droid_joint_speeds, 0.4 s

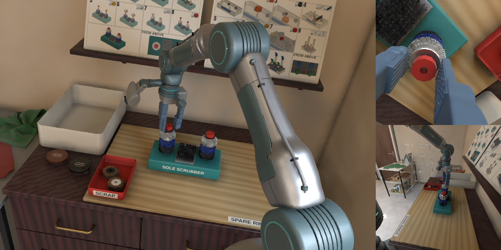R joints -25 48 76 3 55 1, 633 294 173, 0 5 -100, -39 92 4, 37. Torso joints 330. Camera -409 270 855, 84 -5 -54, 1 -99 11

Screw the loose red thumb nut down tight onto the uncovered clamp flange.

[0.01, -0.01, 0.02, -0.05, 0.09, -1.95, 0.59, 0.000]
